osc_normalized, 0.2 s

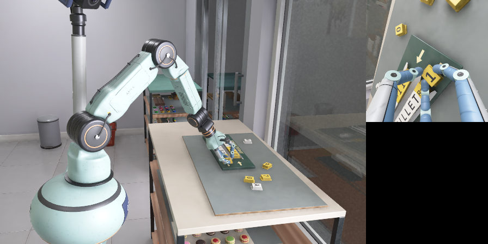R 576 211 47, 59 -4 -81, -81 6 -59, 25, tips 0 -18 145, 22 10 146, -19 6 145. Base. Camera 102 -1073 658, 19 93 -31, 98 -20 1

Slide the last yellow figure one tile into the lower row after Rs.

[0.004, 0.061, -0.002, 0.000, 0.000, 0.000, 0.70, 0.000, -0.009, 0.002, 0.006, 0.004, 0.001, -0.011, -0.002, -0.001, 0.000, 0.000, 0.000]
